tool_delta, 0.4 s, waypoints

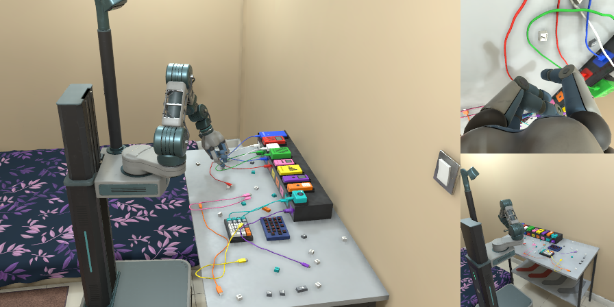R -14 1039 1914, 45 89 -9, 87 -45 -18, 0, tips 0 21 128, 22 0 158, 0 -19 95, -22 0 157. Base. Camera 1115, 1 46 89, 100 -2 0

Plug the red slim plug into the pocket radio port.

R449512522493483530500t500506494i501500500m500495503r500500500 B500500500
